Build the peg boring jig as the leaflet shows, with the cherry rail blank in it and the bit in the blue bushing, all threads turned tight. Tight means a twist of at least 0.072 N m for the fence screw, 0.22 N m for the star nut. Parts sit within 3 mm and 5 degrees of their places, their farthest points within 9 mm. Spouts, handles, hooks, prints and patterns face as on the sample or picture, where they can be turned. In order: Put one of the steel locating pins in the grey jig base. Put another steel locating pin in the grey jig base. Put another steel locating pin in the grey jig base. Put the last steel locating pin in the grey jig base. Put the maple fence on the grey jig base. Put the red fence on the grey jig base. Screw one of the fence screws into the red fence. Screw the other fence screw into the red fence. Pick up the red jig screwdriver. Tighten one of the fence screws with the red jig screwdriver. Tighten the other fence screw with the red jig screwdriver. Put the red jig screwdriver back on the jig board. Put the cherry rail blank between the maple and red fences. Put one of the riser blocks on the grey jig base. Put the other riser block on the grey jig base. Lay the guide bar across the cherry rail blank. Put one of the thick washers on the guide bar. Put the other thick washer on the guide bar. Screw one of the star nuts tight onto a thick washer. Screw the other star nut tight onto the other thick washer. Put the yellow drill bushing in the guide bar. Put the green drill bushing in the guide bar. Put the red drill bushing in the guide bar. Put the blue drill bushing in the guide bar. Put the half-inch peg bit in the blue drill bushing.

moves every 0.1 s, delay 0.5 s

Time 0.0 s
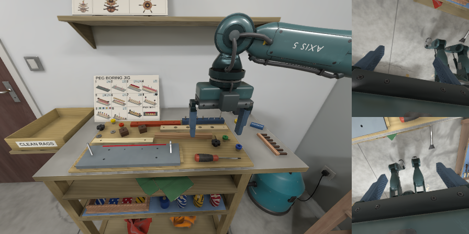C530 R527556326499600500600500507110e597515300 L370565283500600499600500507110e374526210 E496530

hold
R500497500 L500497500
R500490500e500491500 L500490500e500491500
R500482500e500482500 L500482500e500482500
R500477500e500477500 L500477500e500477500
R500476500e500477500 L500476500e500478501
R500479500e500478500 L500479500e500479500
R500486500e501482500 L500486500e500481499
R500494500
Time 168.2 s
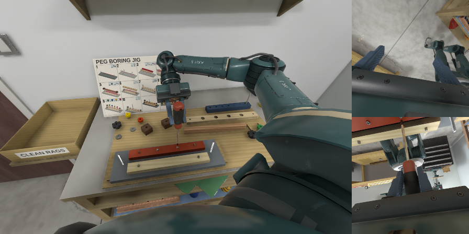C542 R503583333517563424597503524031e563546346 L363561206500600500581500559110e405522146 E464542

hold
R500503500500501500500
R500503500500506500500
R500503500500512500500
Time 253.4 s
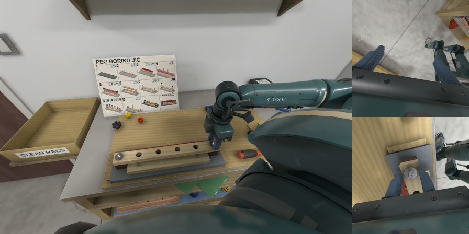C542 R536609333500600500516500401037e609544315 L363561206500600500581500559110e405522146 E464542

R546512520500493500500e516499466
R546515520500493500500
R547515520500493500500
R547515520500493500500
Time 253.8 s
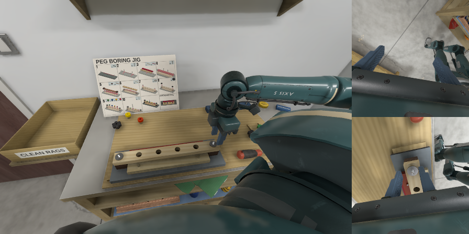C542 R541602335500600500520501402037e612544310 L363561206500600500581500559110e405522146 E464542

R546515520500493500500e504499486
R545515520501492499500e502503492
R541513518501493499500
R532510514500495500500
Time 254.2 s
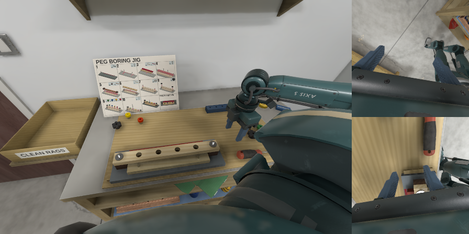C542 R559606343499600500530501405057e618544296 L363562206500600500581500559110e405522146 E464542

R520506508500497500500
R508502504
R502501501
R500500500
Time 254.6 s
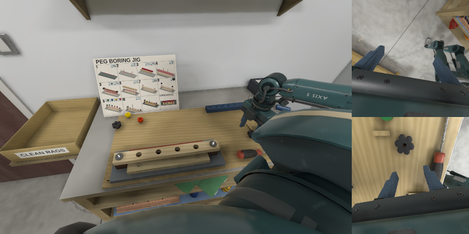C542 R579612352499600500540501408057e620543290 L363561206500600500581500559110e405522146 E464542

hold
R500504500
R500513500
R500519500
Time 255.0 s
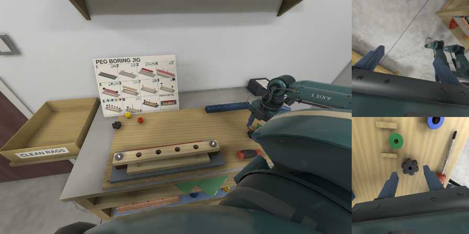C542 R588615356498600501545501410057e620543289 L363561206500600500581500559110e405522146 E464542

R500520501
R500515500
R500507500
hold
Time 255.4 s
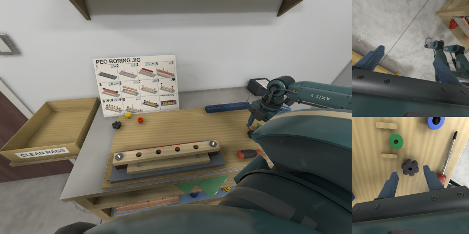C542 R588616356499600501544501410057e621543289 L363561206500600500581500559110e405522146 E464542

hold
R500500500500500500460
R500500500500500500460
R500500500500500500460
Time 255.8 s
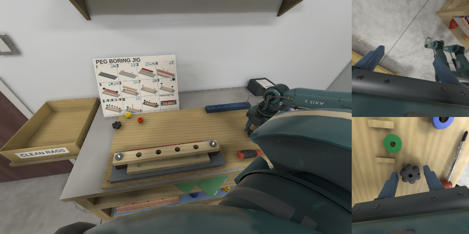C542 R588623356499600501544501410057e620543292 L363561206500600500581500559110e405522146 E464542

R500500500500500500460
R500500500500500500490
R500500500500500500490
R500500500500500500490
hold
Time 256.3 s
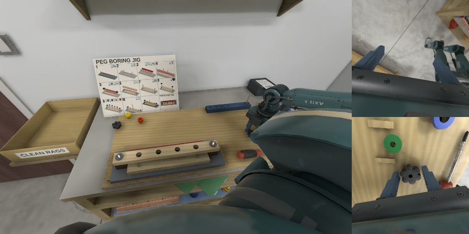C542 R588623356499600501544501410046e620543292 L363561206500600500581500559110e405522146 E464542

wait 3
R495489498500492500500
R489478495500482500500e502502493
R476475489500474500500e502503493
R465478485500469500500
R460481483500467500500
R459481482499467500500
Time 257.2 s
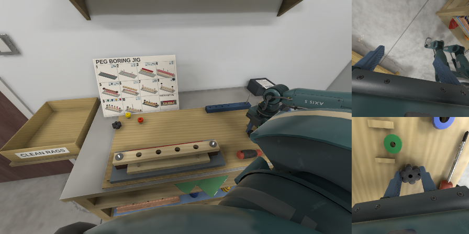C542 R588623356499600501545501411040e620543292 L363561206500600500581500559110e405522146 E464542

R458481482499467500500
R458481482500467500500
R458482482500467500500e495506519
R458482481499467500500
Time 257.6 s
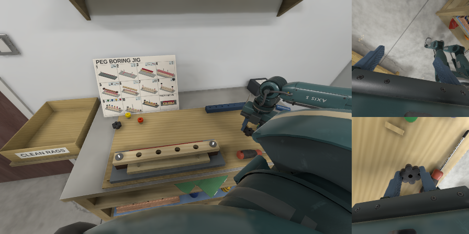C542 R577613351499600501576501435040e620543290 L363561206500600500581500559110e405522146 E464542

R458484482499467500500
R459487483500468501500
R464492485500472501500
R471497487500478500500
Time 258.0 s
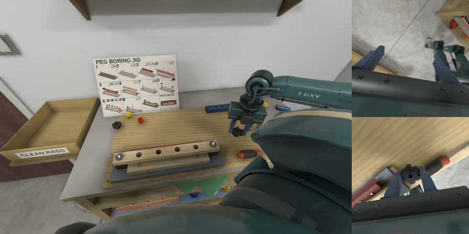C542 R560605343499600501598501479040e619542295 L363561206500600500581500559110e405522146 E464542

R483499492500488500500
R494500497
hold
R501500500499500500500
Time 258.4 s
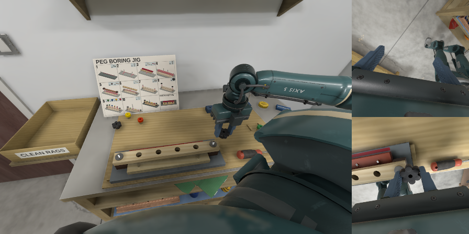C542 R542599335499600501596501526040e614544307 L363561206500600500581500559110e405522146 E464542

hold
R500500501500500500500
R500501501
R500506500
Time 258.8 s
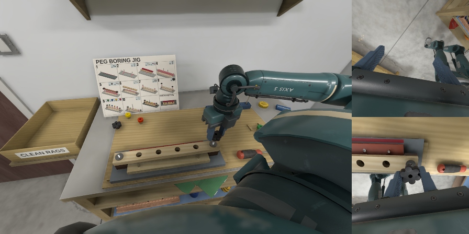C542 R536598332499600501591500541040e610544314 L363561206500600500581500559110e405522146 E464542

R500511500
R500512500
R500509501
R500508500
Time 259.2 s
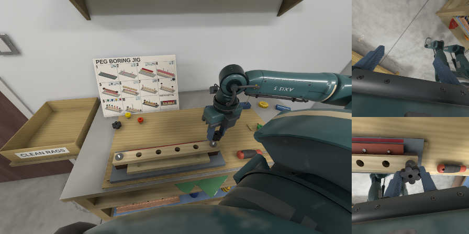C542 R536598333499600500591501541040e610544314 L363561206500600500581500559110e405522146 E464542

R500507500
R500504500
hold
hold
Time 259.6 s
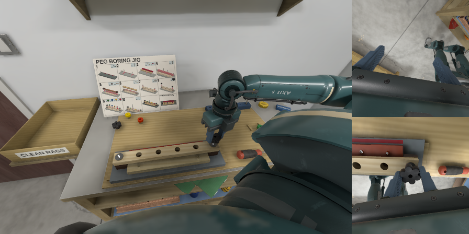C542 R536602333499600500591501541040e610544314 L363561206500600500581500559110e405522146 E464542

R500500500500522500500
R500501500500543500500
R500501500500553500500
R500500500500554500500
R499500500500554500500
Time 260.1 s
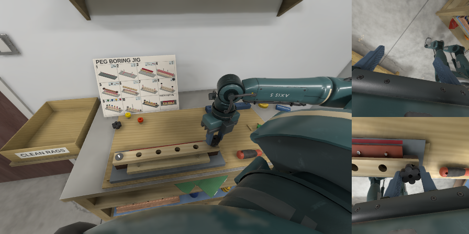C542 R536605333499600500591501541040e610544314 L363561206500600500581500559110e405522146 E464542

R499500500500554500500
R499500500500554500500
R499500500500554500500
R499500500500553500500
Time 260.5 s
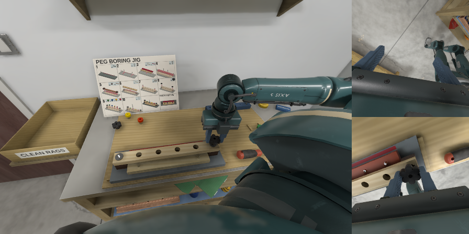C542 R537605333499600500600501493040e610544314 L363561206500600500581500559110e405522146 E464542

R499500501500553500500e500502501
R499500501500554500500
R499500501500554500500
R499500500500554500500
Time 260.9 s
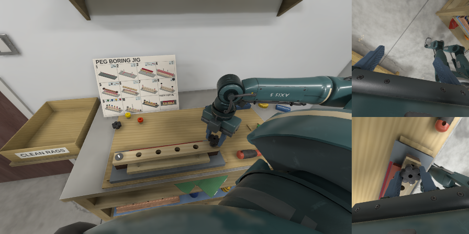C542 R537605333499600500565501424040e609544314 L363561206500600500581500559110e405522146 E464542

R499500500500554500500
R499500501500554500500
R499500501500554500500
R499500501500554500500
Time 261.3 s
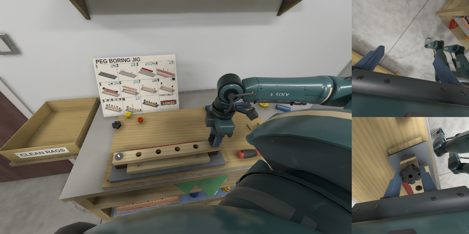C542 R537604333499600500493500400040e609544314 L363561206500600500581500559110e405522146 E464542

R499500501500554500500
R499500501500554500500e500504500 Le499500500
R500500501500554500500
R500500501500554500500
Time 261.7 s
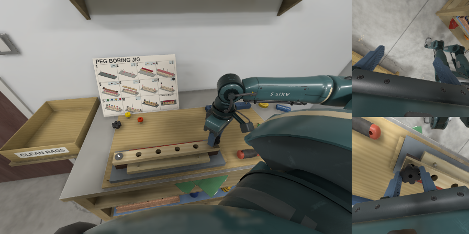C542 R537604333499600500425500434040e609543314 L363561206500600500581500559110e405522146 E464542

R500500500500554500500
R500500500500554500500
R500500500500554500500
R500500500500554500500
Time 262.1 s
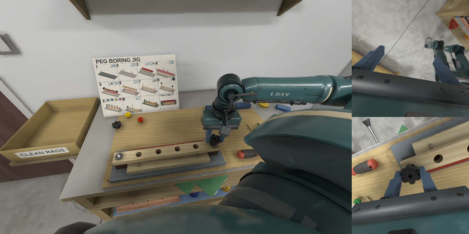C542 R537604333499600500400499507040e609544314 L363561206500600500581500559110e405522146 E464542

R500500500500550500512
R500500500500532500500
R500500500500513500500
hold
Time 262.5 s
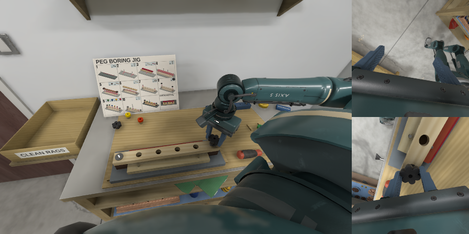C542 R536605333499600500434499575040e609544314 L363561206500600500581500559110e405523146 E464542

hold
hold
R500500500500476500500
R500500500500454500500
